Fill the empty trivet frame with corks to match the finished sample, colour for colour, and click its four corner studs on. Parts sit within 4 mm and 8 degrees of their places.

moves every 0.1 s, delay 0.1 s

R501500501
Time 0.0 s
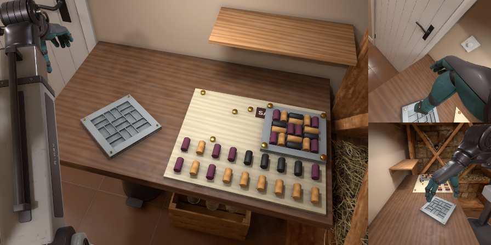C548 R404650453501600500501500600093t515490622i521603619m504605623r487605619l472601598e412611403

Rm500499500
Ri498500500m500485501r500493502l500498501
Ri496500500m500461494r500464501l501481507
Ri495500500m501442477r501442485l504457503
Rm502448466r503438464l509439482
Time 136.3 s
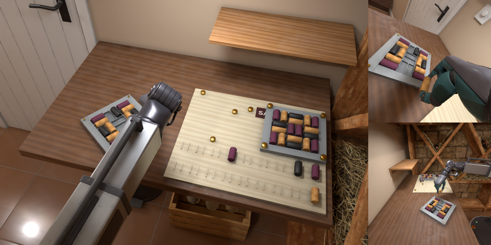C548 R474693426501600503460498592020t515516622i515570623m507533570r492529564l483531557e478646378

R451500527499491501500
R450501526500491500500
R451502525500491500500
R457505523499491500500
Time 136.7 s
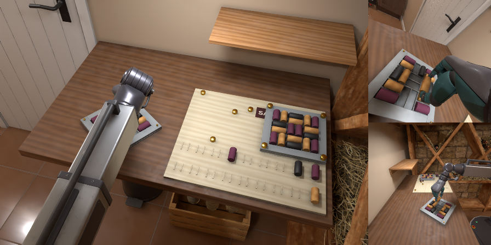C548 R450693439501600501447499585020t515516622i515570623m507533570r492529564l483531557e463646391

R464508520499492501500
R476511513499493501500
R487511507500495500500
R495507503
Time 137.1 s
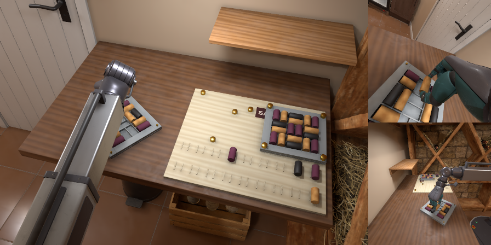C548 R437697446501600499438501578020t515516622i515570623m507533570r492529564l483531557e452648402

R498503501
R500500500500500501500
hold
hold
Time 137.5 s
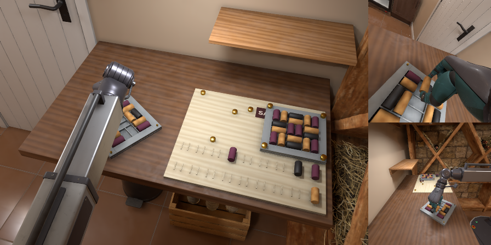C548 R435698446500600500437500578020t515516622i515570623m507533570r492529564l483531557e451650403

hold
hold
R501500500
R502500500
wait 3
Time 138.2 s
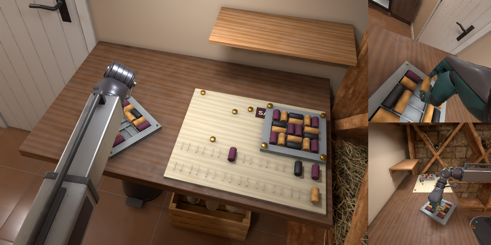C548 R436698446500600500437500578020t515516622i515570623m507533570r492529564l483531557e452650403

R500507501
R500513501
R500515501
R500513501
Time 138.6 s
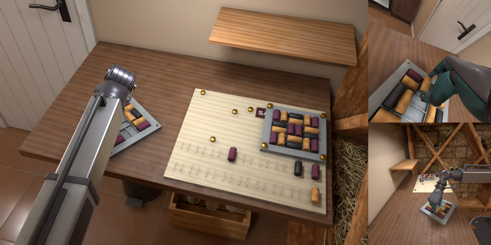C548 R436702446500600500437500578020t515516622i515570623m507533570r492529564l483531557e451652403

R500509500
R500506500
hold
hold
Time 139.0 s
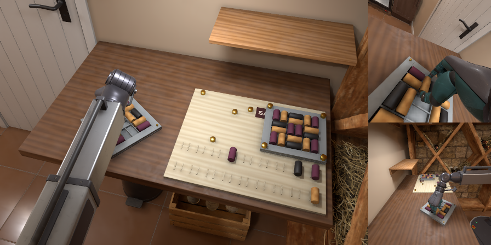C548 R436705447500600500437500578020t515516622i515570623m507533570r492529564l483531557e451656403

hold
Rt500507499i501494499
R501501500t499500500i500499500r500500501
Rt500499500i500501500r500500501
Rr500500499
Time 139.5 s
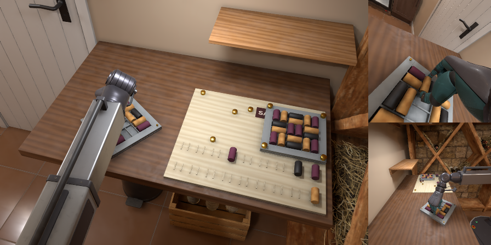C548 R436706446500600500437500578022t514515622i515572623m507533570r492529565l483531557e451656403

Rt500499500i500501500r500500499
Rt500499500
Rt500495500i500505500m500500501r500500501
R500499501t501493500i500511500m500502505r500500503l499501504
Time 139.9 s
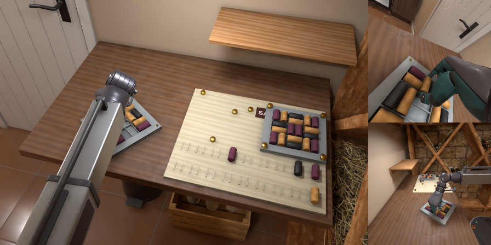C548 R436706446500600500437500578024t514514622i515573623m507533570r492529565l483531557e451656403

R500490501t500491500i500513500m500502510r500499506l500500508
R503480499t500495500m500501507r499501509l500500510
R516477492500503500500t500499500m500502509l500500506
R530481485501506500500t500502500i500502500m500502507r499502505l499501504
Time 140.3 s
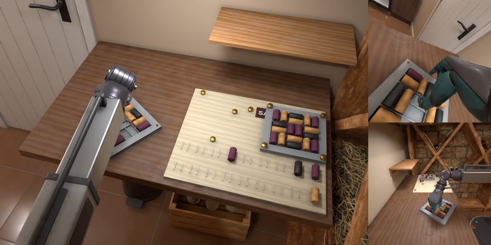C548 R437700446500600500437500578040t514505622i515586623m507534579r492529573l482531565e452652403

R542487480501508500500m500501506l500501502
R548494477501508500500m499501504r500501502l500501502
R550499476501508500500r500501502l500501502
R550500476501508500500
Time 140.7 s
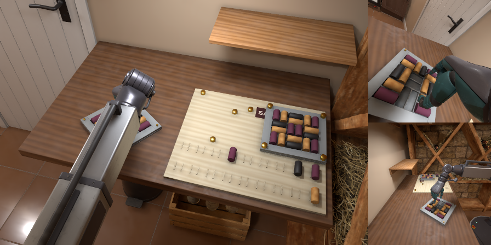C548 R455695437500600502447498585039t514507622i515587622m506536586r491531577l482532568e464648393

R551500475500508500500l500500502
R550500475500508500500
R549500476501508500500
R550500477501508500500
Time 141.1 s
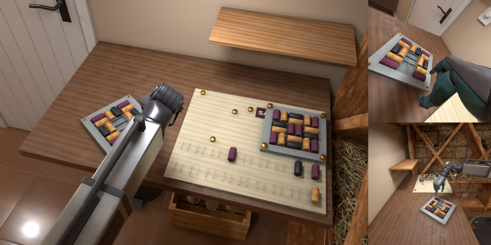C548 R474695428500600503456497590039t514507622i515587622m506536586r491531578l482532570e479648380

R550500476501509500500
R549501476500509500500
R550501476500508499500
R550500476501508499500
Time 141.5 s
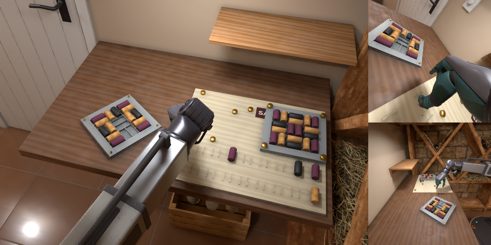C548 R498695416499600505469495595039t514507622i515587622m506536586r491531578l482532570e494649369

R549500476501508500500
R549500476500508500500
R550500476500508500500
R550500476501508499500
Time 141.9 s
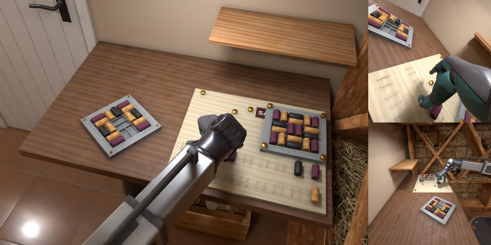C548 R519695405500600506481494598039t514507622i515587622m506536586r491531578l482532570e510649358

R550500476501508499500
R549500476501508500500
R549500476500509500500
R549501477500509500500
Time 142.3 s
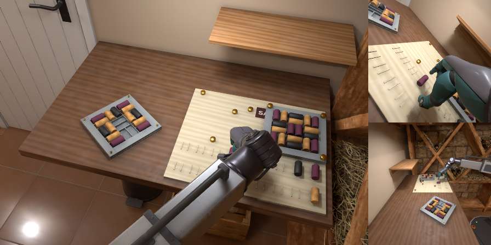C548 R541695394500600508492492599039t514507622i515587622m506536586r491531578l482532570e525649348

R550500476501508499500
R549500476501508499500
R548500476501508500500
R549500476500509500500
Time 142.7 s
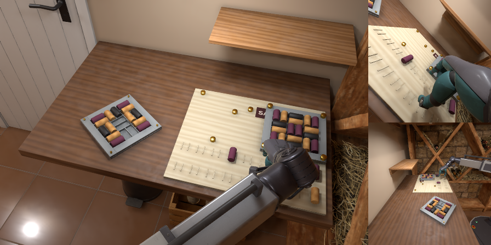C548 R562695384501600510505490599039t514507622i515587622m506536586r491531578l482532570e541650339

R550500476500509499500
R549501477501508499500
R544503479501508500500
R537505483501508500500
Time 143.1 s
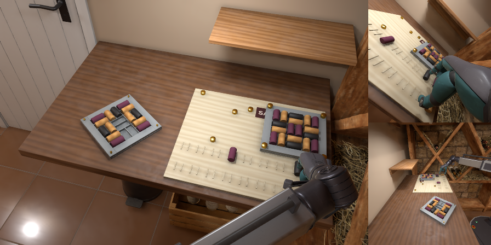C548 R583696373502599511517489598039t514507622i515587622m506536586r491531578l482532570e557650330

R525507488500507499500
R515508493500505499500
R506505498
R501502500
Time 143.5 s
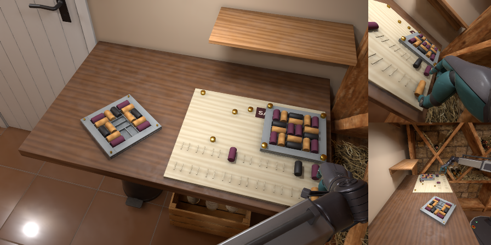C548 R593699368503599512525488596039t514507622i515587622m506536586r491531578l482532570e565653325

hold
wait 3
R498499502
R497499502
hold
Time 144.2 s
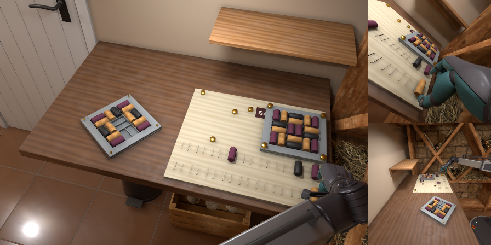C548 R593699368503599512525488596039t514507622i515587622m506536586r491531578l482532570e565653325

hold
hold
R500508502500501500500t500502500i500496501
R500515502t500506500i500492501
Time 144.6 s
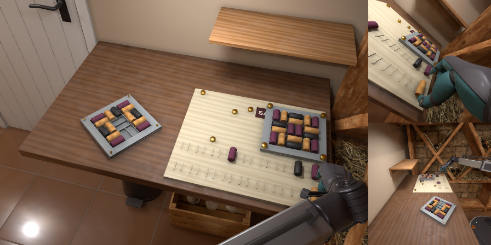C548 R593699368503599512525488596039t514507622i515587622m506536586r491531578l482532570e565653325

R500515501t500509500i500489501
R500511501t501509500i500489500
R499508501t501507500
R499505501t500505500
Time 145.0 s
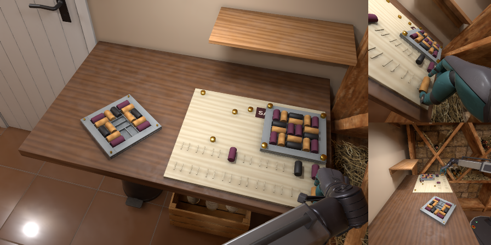C548 R593705369503599512526488596024t515516622i515575623m506536586r491531578l482532570e565658325

Rt500496500i500496500
Rt500498499i501490499m500499499r500500498l501500500
Rt500503498i501486498m501498496r500499496l501499496
R500498501t501510498i501488498l502499496
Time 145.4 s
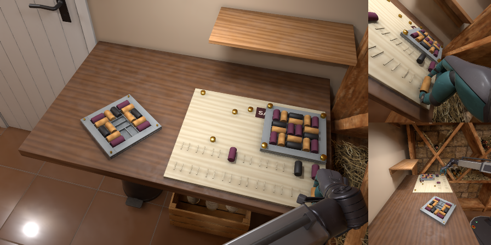C548 R593706369503599512526488596025t515514622i515572623m506536586r491531578l482532570e565660325

R499489501t501512498i501492499m500498496r500499496
R497479502500499500500t501513498i501489499m500498496r500499496l502500496
R487473507499496500500m500498496r500499496l501499496
R475472513499493500500t500511498i501487498m500499496r500499496
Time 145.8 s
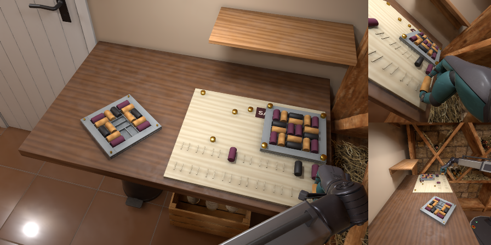C548 R592700369503599512525488596021t515516622i515570623m506533581r492530573l483531564e565656325

R461480518499491500500t500510498m500499496r500499496l501499496
R453490522499490500500m500499496r500499496
R449497525499490500500m500499496r500499496l501500497
R448499525498490500500m500499496r500499496
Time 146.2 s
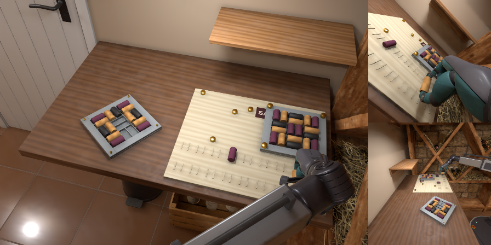C548 R578693375502599511514489598021t515515622i515569623m507532577r492529569l484530560e555648331

R448500524498491500500
R449500524499491500500m500500497r500500496l500501499
R449500524499490500500
R450500524499490501500
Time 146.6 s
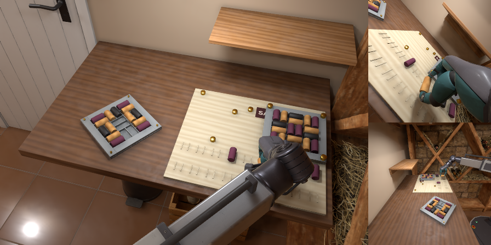C548 R553693387502600508498492600020t515515622i515569623m507532573r492528566l484531557e538647340

R449500524499490501500m500501498
R449499524499491500500
R449499524499491500500
R449500524499490501500
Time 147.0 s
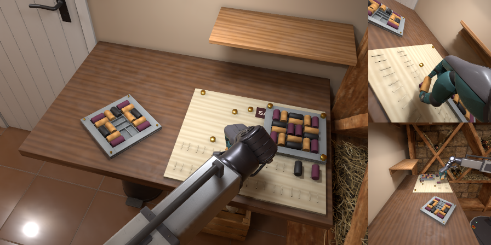C548 R531693397501600507484494599021t515515622i515569623m507533570r492528565l483531557e523647349

R449501524499490501500
R450500524499491500500
R449500524499491500500
R450500523499490500500
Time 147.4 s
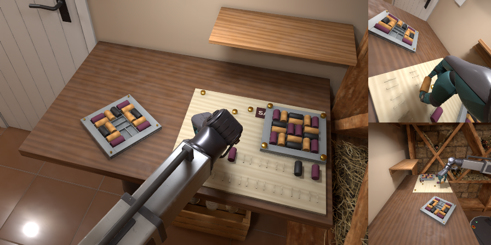C548 R510693407501600505471496595021t515515622i515569623m507533570r492528565l483531557e507646358

R450500523499490501500
R449500524499491501500
R449500524499491500500
R449501524499490500500
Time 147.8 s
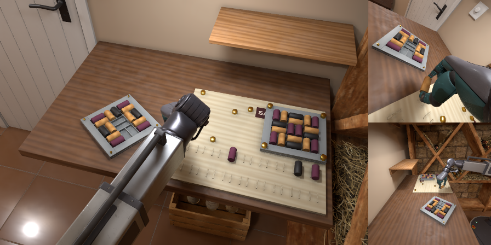C548 R488693417500600503457497590021t515515622i515569623m507533570r492528565l483531557e492646369

R450502524499490501500
R451503523499491501500
R455505521499491500500
R462507518499491500500
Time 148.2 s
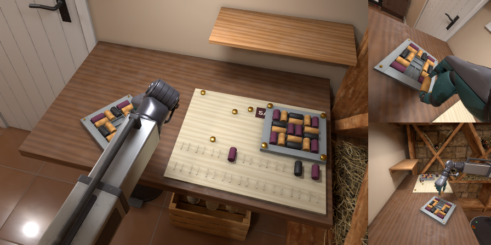C548 R466694426500600501445499584021t515515622i515569623m507533570r492528565l483531557e477646381

R475510512499493500500
R487511507500495501500t499510498i502488498r500501498
R495507503500497501500
hold
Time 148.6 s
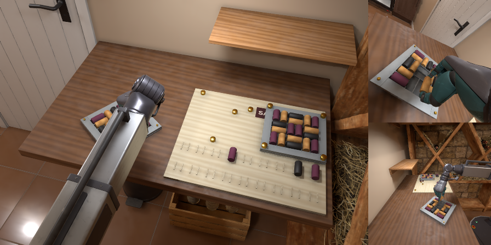C548 R457698431500600500437500578021t515515622i515569623m507533570r492529565l483531557e469649388

hold
hold
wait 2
R501501500
hold
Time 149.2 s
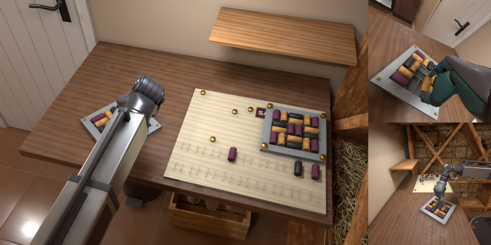C548 R457698431500600500437500578021t514515622i515569623m507533570r492529564l483531557e469650388

R501500500
hold
hold
R500507501500502500500
R499513501500503500500
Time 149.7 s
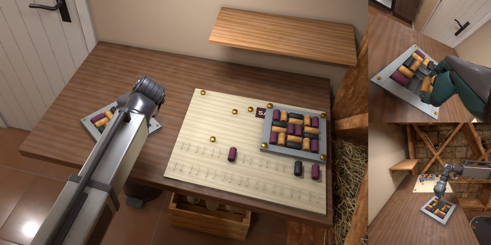C548 R457698431500600500437500578021t514515622i515569623m507533570r492529564l483531557e469650388

R499515500500502500500
R500513500t501510498
R500510500
R500507501
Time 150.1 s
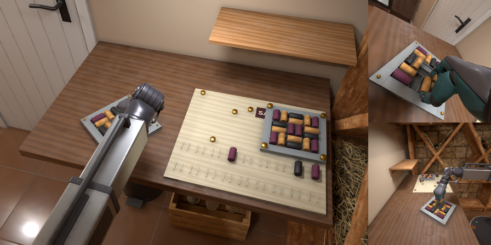C548 R457704431500600500439500579021t514515622i515569623m507533570r492529564l483531557e468654388

hold
hold
hold
R501500500t501505499i501494499r500500499
R501501500t499500500i500501500r500500501l500500501
